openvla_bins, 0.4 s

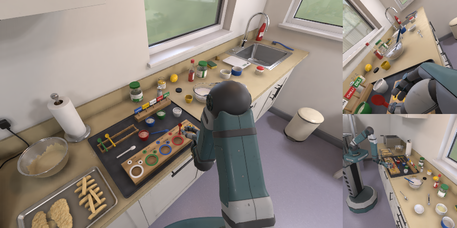R 71 86 867, -69 -31 65, 72 -28 63, 13, tips 15 33 124, 24 61 125, 7 62 125. Base. Head -2 44. Camera 752, 0 -71 -70

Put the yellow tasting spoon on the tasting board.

115 95 100 32 133 113 36 128 128 128 128 128 128 128 128 128 128 128 128 128 128
